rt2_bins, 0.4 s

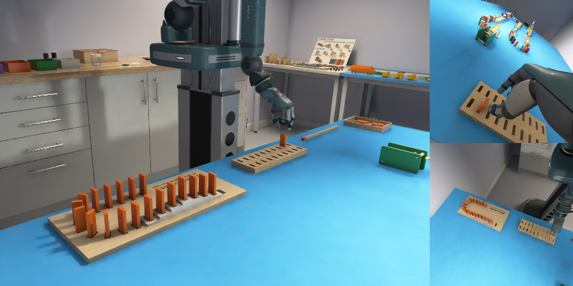R -14 441 96, -16 3 -99, 9 100 2, 17, tips 15 25 125, 15 70 126, 6 43 74. Base. Camera 1053 1087 433, -71 -64 -31, -67 74 2

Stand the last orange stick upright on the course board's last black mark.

0 125 127 128 128 128 128 210 128 128 128 128 128 128 128 128 128 128 128 128
